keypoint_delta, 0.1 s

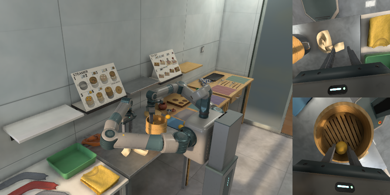R 52 972 1667, 0 100 0, 9 0 -100, 48. L -125 928 1429, 0 100 0, -63 0 -77, 50. Base. Camera 1126, 1 40 92, 100 -1 0

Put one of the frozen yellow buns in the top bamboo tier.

R499500500500500511502500487 L500500500 B500500500
